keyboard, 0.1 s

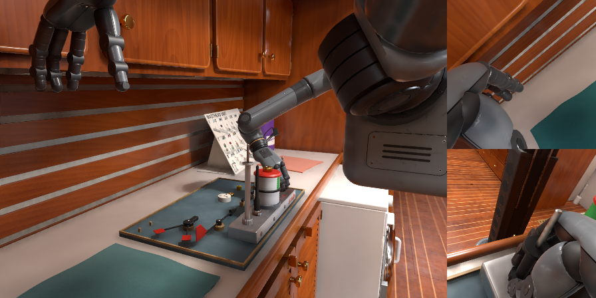R 193 326 1021, 31 95 4, 25 -4 -97, 16, tips 16 31 122, 25 63 124, 6 66 124, -14 43 56. L -182 -6 445, 0 100 1, 87 0 -50, 96, tips 17 13 122, 29 -106 123, 6 -107 125, -18 -107 121. Base. Camera 390, 0 20 98, 100 1 0

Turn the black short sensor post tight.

R> e5 x15 thumb 1 4 -3 index 0 -2 0 middle 0 -1 -1
